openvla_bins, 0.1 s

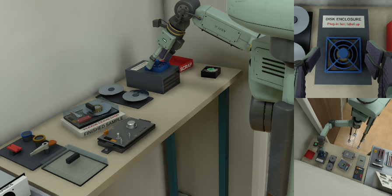R 38 -135 1379, -38 64 66, 59 -38 71, 85. Base. Camera 557, -9 -90 -42

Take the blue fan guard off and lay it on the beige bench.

128 128 128 128 128 128 181 128 128 128
